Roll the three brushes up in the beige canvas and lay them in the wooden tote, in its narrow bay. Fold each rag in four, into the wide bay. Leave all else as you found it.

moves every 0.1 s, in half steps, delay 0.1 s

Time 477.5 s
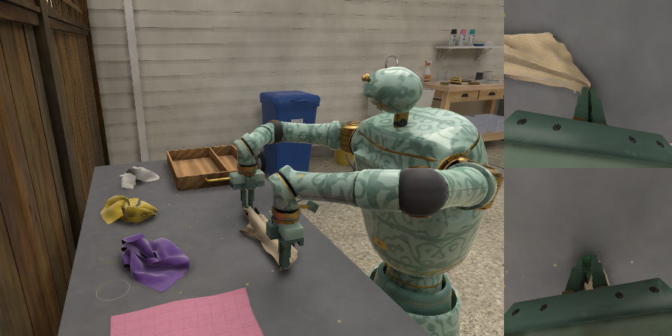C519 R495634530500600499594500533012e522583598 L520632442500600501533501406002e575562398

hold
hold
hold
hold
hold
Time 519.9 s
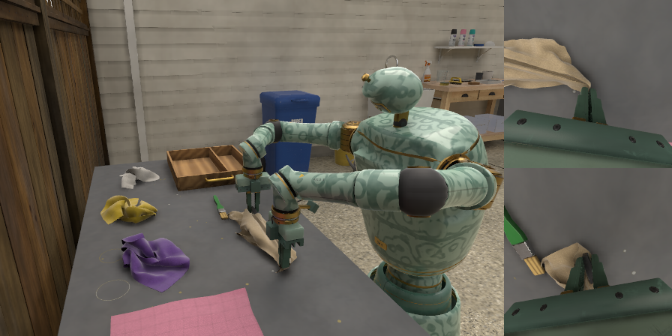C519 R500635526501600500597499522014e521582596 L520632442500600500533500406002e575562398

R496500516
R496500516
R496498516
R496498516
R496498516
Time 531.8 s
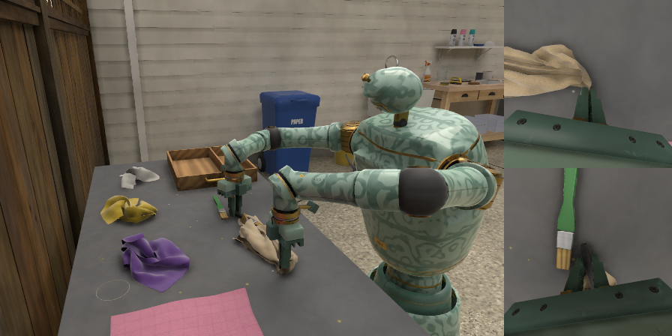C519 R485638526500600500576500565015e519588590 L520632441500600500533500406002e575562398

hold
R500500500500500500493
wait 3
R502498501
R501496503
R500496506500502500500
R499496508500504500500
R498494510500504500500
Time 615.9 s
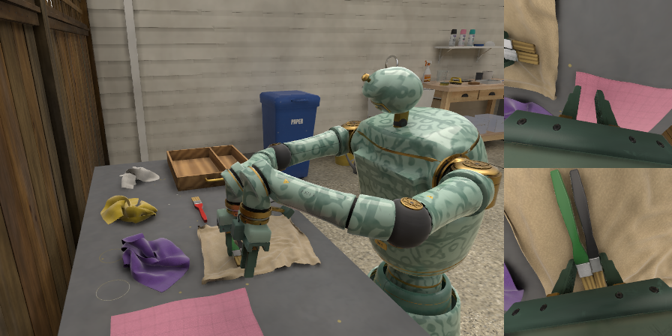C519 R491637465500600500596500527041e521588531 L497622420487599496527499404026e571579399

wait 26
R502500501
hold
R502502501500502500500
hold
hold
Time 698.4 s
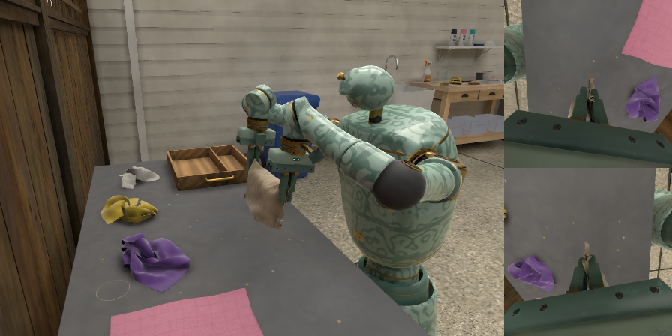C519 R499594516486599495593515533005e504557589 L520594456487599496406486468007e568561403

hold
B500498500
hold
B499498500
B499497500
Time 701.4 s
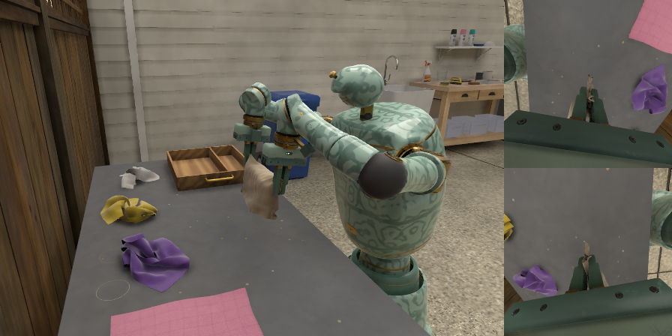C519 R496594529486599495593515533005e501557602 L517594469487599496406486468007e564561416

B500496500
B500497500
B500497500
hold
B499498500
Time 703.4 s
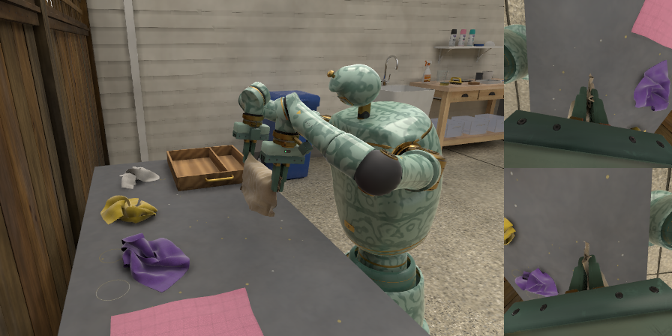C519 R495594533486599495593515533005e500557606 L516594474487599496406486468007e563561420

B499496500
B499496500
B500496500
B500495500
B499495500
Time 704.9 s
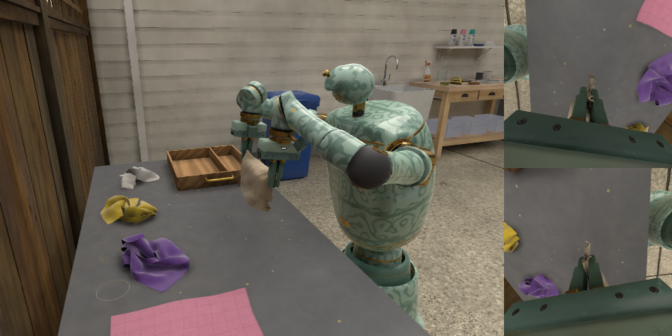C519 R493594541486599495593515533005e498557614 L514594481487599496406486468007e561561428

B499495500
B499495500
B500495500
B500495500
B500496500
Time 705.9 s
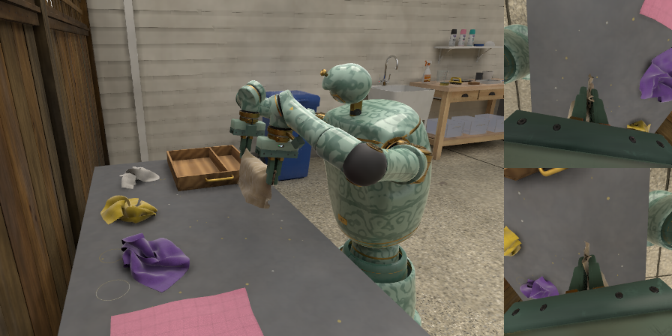C519 R492594545486599495593515533005e497557618 L513594486487599496406486468007e560561432

B500498500
hold
B500499500
hold
hold
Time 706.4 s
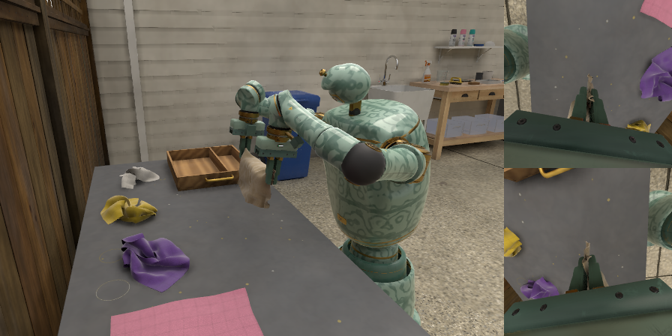C519 R492594546486599495593515533005e497557619 L513594487487599496406486468007e560561433

B500499500
hold
hold
B499499500
B499498500
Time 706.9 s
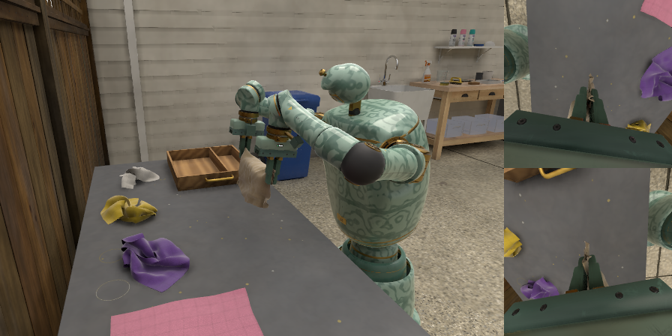C519 R492594547486599495593515533005e496557620 L513594487487599496406486468007e560561433

B500497500
B500497500
B500497500
B500497500
B500497500
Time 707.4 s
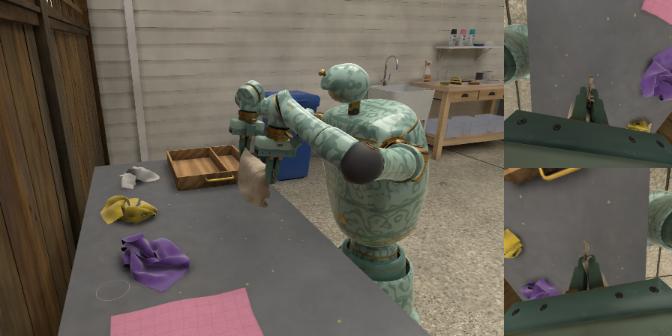C519 R492594548486599495593515533005e496557621 L512594488487599496406486468007e560561435

B499496500
B499495500
B499495500
B500496500
B500495500
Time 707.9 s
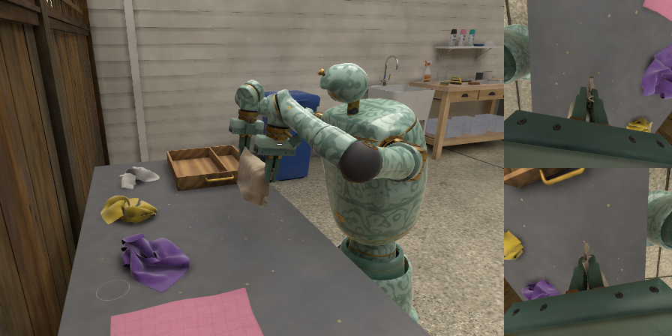C519 R491594550486599495593515533005e496557623 L512594491487599496406486468007e559561437

B500495500
B499495500
B499495500
B499494500
B500494500
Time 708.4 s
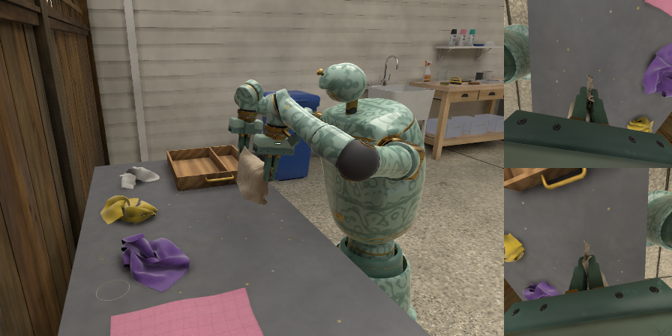C519 R491594552486599495593515533005e495557626 L512594493487599496406486468007e559561439

B500494500
B499494500
B499494500
B500495500
B500495500
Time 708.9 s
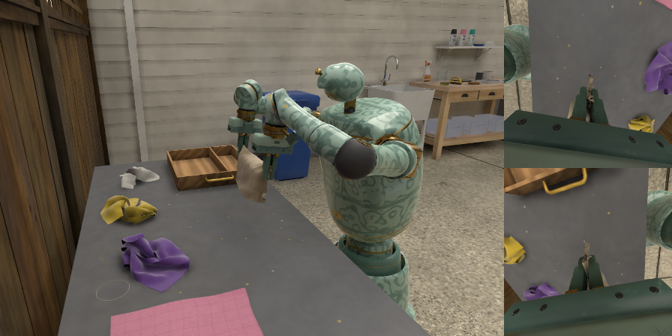C519 R490594556486599495593515533005e494557629 L511594496487599496406486468007e558561443

B499495500
B499495500
B499495500
B500495500
B500496500
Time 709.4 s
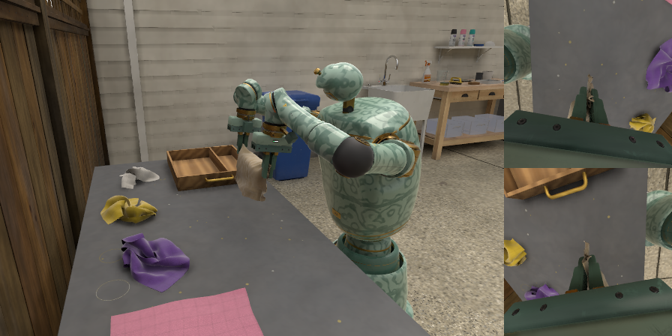C519 R489594558486599495593515533005e494557632 L510594499487599496406486468007e557561445

B500496500
B499496500
B499497500
B500497500
B500497500
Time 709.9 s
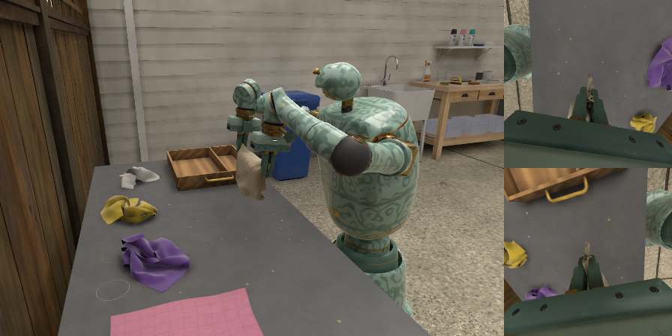C519 R489594560486599495593515533005e493557633 L510594501487599496406486468007e557561447

hold
B500498499
hold
hold
hold
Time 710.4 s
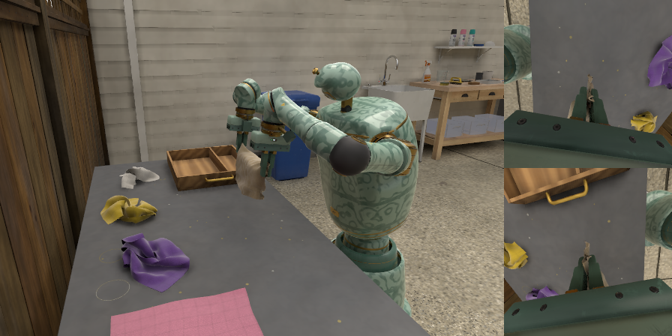C519 R488594561486599495593515532005e493557634 L509594502487599496406486468007e556561448

hold
B500499501
hold
B500499500
B499499499
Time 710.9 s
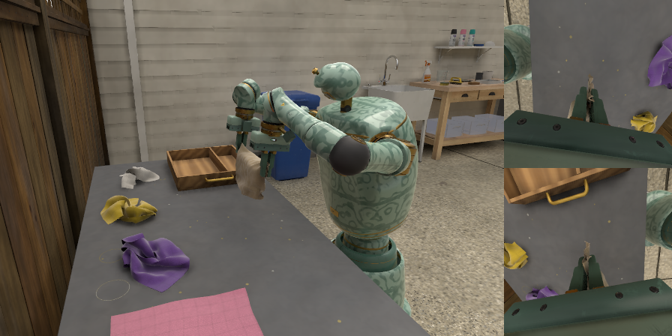C519 R488594561486599495593515533005e493557635 L509594502487599496406486468007e556561448

B499498500
B500497500
B500497500
B500497500
B500497500
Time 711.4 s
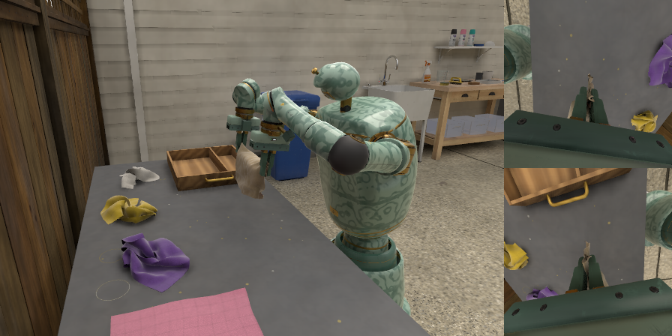C519 R488594563486599495593515533005e493557636 L509594503487599496406486468007e556561450

B500496500
B499496500
B499495500
B500495500
B500495500
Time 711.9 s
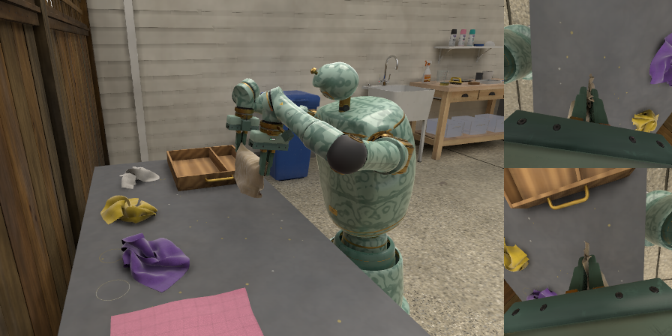C519 R488594565486599495593515532005e492557638 L509594505487599496406486468007e556561451

B499495500
B499495500
B499495500
B500495500
B500494500
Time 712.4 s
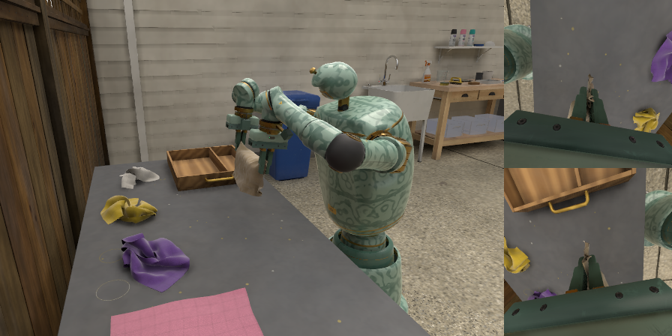C519 R487594567486599495593515532005e492557640 L508594508487599496406486468007e555561454

B500494500
B499494500
B499495500
B499495500
B500494500
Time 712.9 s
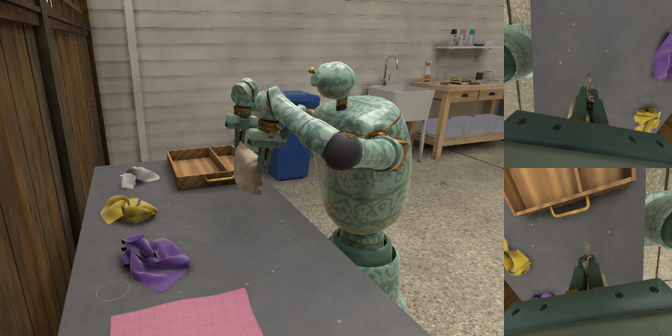C519 R486594570486599495593515533005e491557643 L507594511487599496406486468007e554561457

B500494500
B499495500
B499495500
B500495500
B500495500
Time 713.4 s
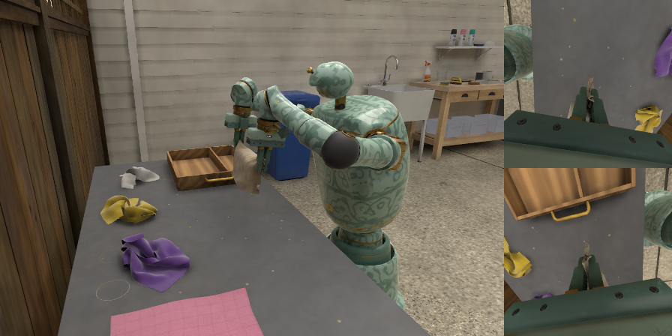C519 R486594573486599495593515533005e490557646 L507594513487599496406486468007e554561460

B499496500
B499496500
B500496500
B500496500
B500497500
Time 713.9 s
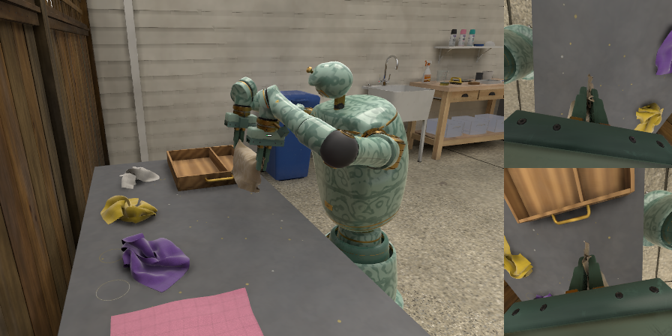C519 R485594575486599495593515533005e490557648 L506594515487599496406486468007e553561462

B500497500
hold
B499498500
hold
B500499500
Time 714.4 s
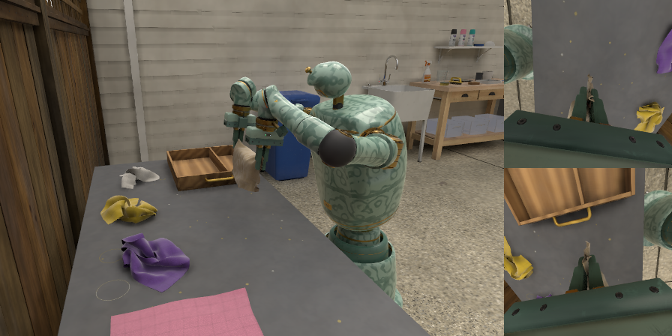C519 R485594576486599495593515533005e489557650 L506594517487599496406486468007e553561463

hold
hold
B500499500
hold
hold
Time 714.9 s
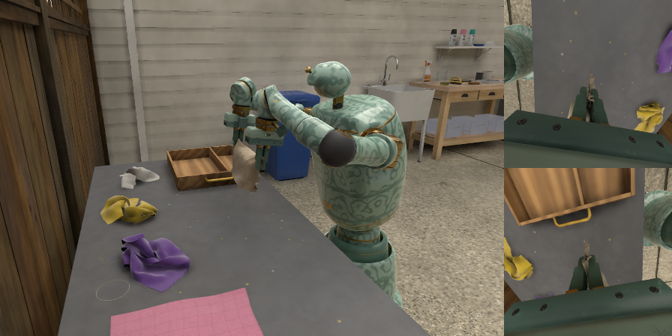C519 R485594577486599495593515532005e489557650 L505594517487599496406486468007e553561464

B500499500
B500498500
B499498500
B499497500
B500497500
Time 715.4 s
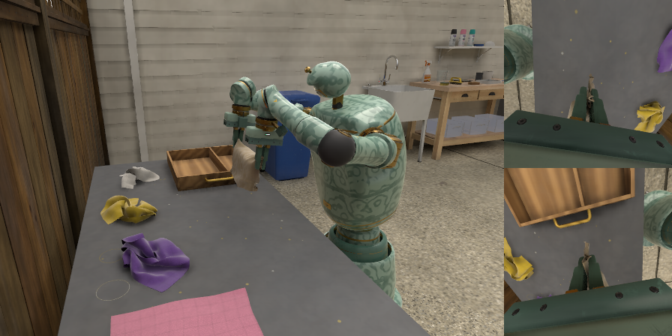C519 R484594578486599495593515532005e489557651 L505594518487599496406486468007e553561464

B500497500
B500496500
B500496500
B499496500
B499495500
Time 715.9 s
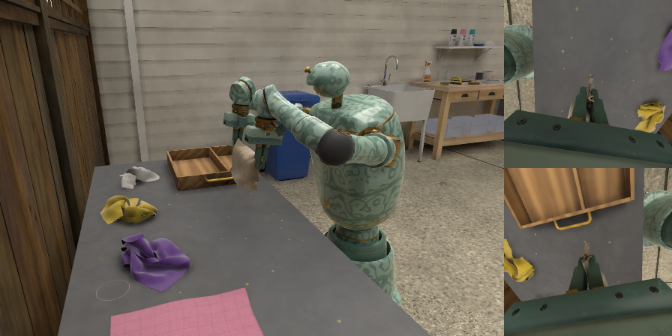C519 R484594579486599495593515533005e489557652 L505594520487599496406486468007e552561466

B500495500
B500495500
B499495500
B499495500
B500495500
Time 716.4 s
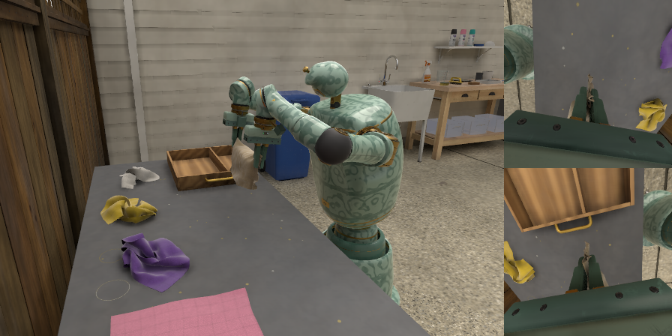C519 R483594582486599495593515533005e488557655 L504594522487599496406486468007e551561469

B500494500
B499494500
B499494500
B499494500
B500495500
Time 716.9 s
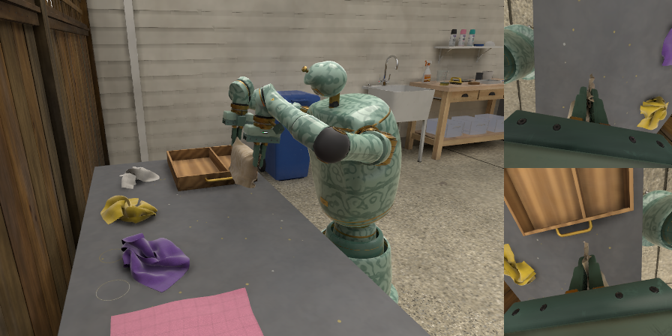C519 R483594585486599495593515532005e487557658 L504594525487599496406486468007e551561471

B500495500
B499495500
B499495500
B500495500
B500495500
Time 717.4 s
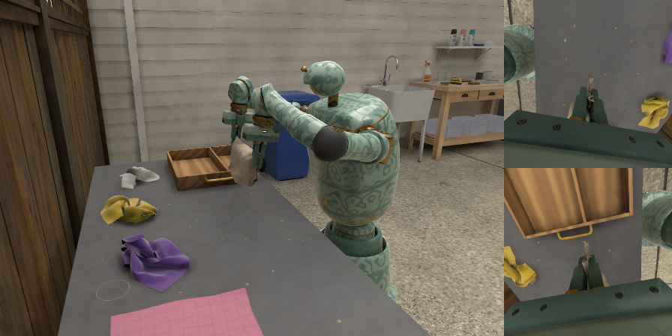C519 R482594587486599495593515532005e487557660 L503594528487599496406486468007e550561474

B499495500
B499495500
B500496500
B500497500
B500497500
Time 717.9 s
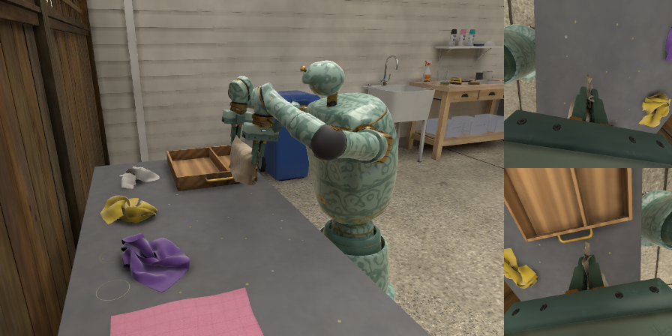C519 R482594590486599495593515532005e486557663 L502594530487599496406486468007e550561477

B500497500
B499497500
B499497500
hold
hold
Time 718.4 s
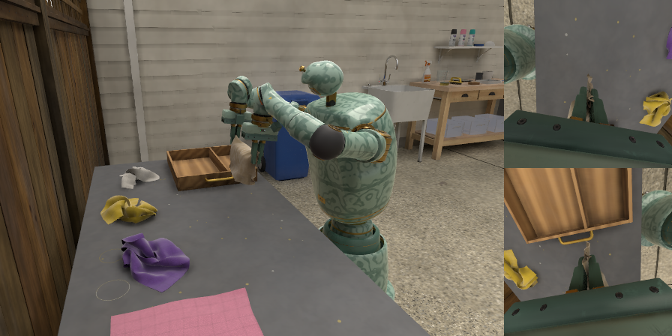C519 R481594591486599495593515533005e486557664 L502594532487599496406486468007e549561478

B500499500
hold
hold
hold
hold
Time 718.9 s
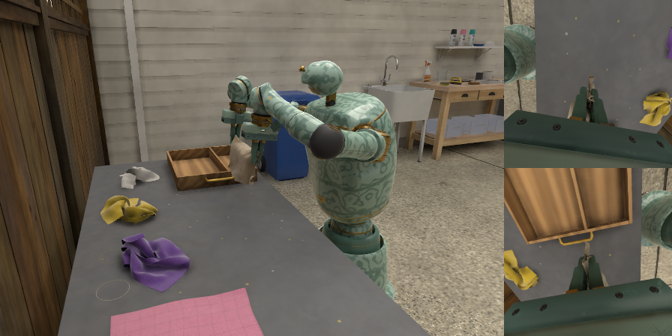C519 R481594592486599495593515532005e486557665 L502594532487599496406486468007e549561478

B500499500
B500498500
B500498500
B500497500
B500497500
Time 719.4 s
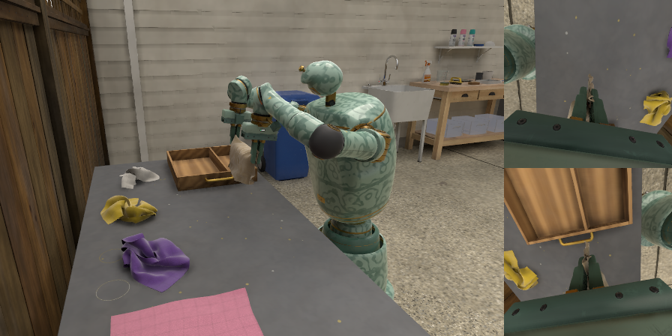C519 R481594592486599495593515532005e486557666 L502594533487599496406486468007e549561479

B499497500
B499497500
B500496500
B500495500
B500495500
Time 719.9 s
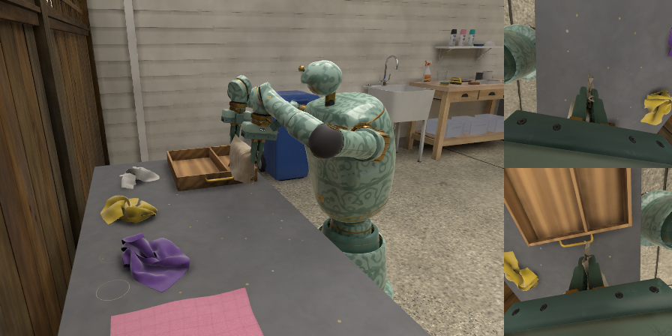C519 R481594594486599495593515533005e485557667 L502594534487599496406486468007e549561481

B499496500
B499495500
B499495500
B500495500
B500495499
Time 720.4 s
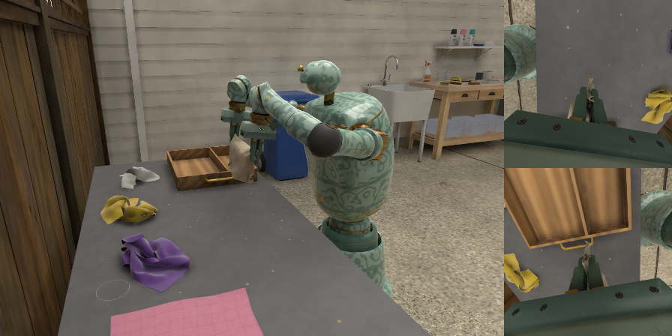C519 R480594597486599495593515532005e485557670 L501594537487599496406486468007e548561484

B500494500
B499494500
B499494500
B499494500
B500495500
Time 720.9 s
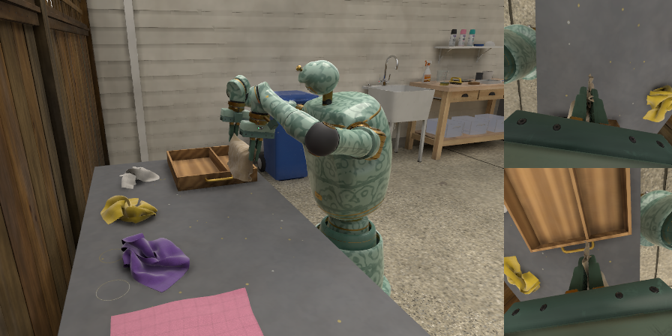C519 R479594599486599495593515532005e484557672 L500594540487599496406486468007e547561486

B500495500
B499495500
B499494500
B500495500
B500495500
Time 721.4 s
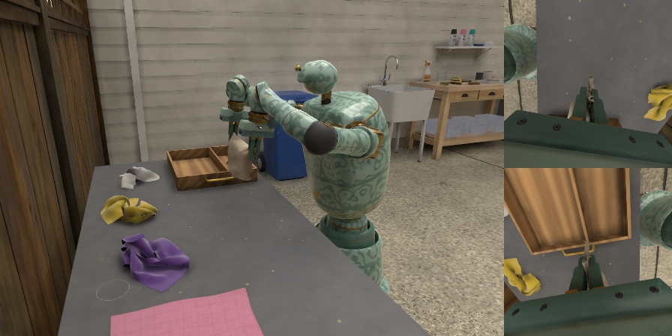C519 R479594602486599495593515532005e483557675 L499594543487599496406486468007e547561489

B499495500
B499495500
B500496500
B500496500
B500497500
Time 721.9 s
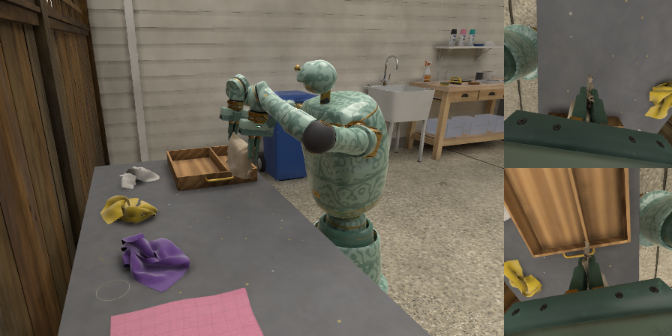C519 R478594605486599495593515532005e483557678 L499594545487599496406486468007e546561491

B499497500
B499497500
B500497500
hold
B500499500
